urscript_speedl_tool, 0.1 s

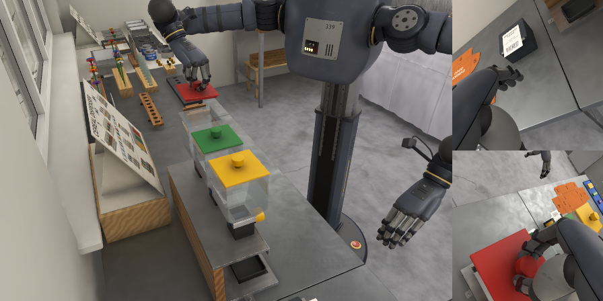R -105 406 949, -6 100 3, 78 7 -62, 20, tips 15 29 124, 23 63 125, 7 63 125, -10 42 56, -22 42 51. L 398 654 604, 0 100 0, 85 0 52, 96, tips 15 23 117, 22 -117 118, 4 -118 118, -12 -118 115, -28 -115 95. Base. Camera 819, -3 56 83, 100 5 0

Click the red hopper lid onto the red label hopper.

speedl(in_tool([-0.158, 0.157, 0.002, 0.00, 0.00, 0.00]), a=5) # right
rq_move(243) # right
set_thumb([0.000, 0.000, 0.000]) # right
set_index([0.000, 0.000, 0.000]) # right
set_middle([0.000, 0.000, 0.000]) # right
set_ring([0.000, 0.000, 0.000]) # right
set_little([0.000, 0.000, 0.000]) # right
speedl(in_tool([0.000, 0.000, 0.000, 0.00, 0.00, 0.00]), a=5) # left
rq_move(0) # left
set_thumb([0.000, 0.000, 0.000]) # left
set_index([0.000, 0.000, 0.000]) # left
set_middle([0.000, 0.000, 0.000]) # left
set_ring([0.000, 0.000, 0.000]) # left
set_little([0.000, 0.000, 0.000]) # left
set_base([0.000, 0.000, 0.00])
